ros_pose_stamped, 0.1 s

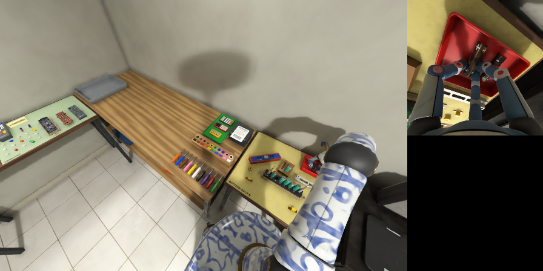R 645 -110 802, 1 -1 -100, -1 -100 1, 12, tips 0 -25 148, 8 4 148, -6 5 147. Base. Camera 2 196 1505, 51 38 -77, 59 -81 0
pose: {position: {x: 0.6445, y: -0.1096, z: 0.8022}, orientation: {x: 1.000, y: -0.006, z: 0.003, w: 0.004}}
gripper: {position: 0.0117}
thumb: {thumb_x: 0.0000, thumb_y: -0.0246, thumb_z: 0.1478}
index: {index_x: 0.0082, index_y: 0.0040, index_z: 0.1476}
middle: {middle_x: -0.0061, middle_y: 0.0048, middle_z: 0.1471}
base: {forward: 0.0000, left: 0.0000, turn_left: 0.000}

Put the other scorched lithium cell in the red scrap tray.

pose: {position: {x: 0.6446, y: -0.1096, z: 0.8022}, orientation: {x: 1.000, y: -0.005, z: 0.003, w: 0.004}}
gripper: {position: 0.0228}
thumb: {thumb_x: 0.0000, thumb_y: -0.0436, thumb_z: 0.1458}
index: {index_x: 0.0092, index_y: 0.0060, index_z: 0.1446}
middle: {middle_x: -0.0063, middle_y: 0.0036, middle_z: 0.1473}
base: {forward: -0.0001, left: 0.0000, turn_left: 0.000}
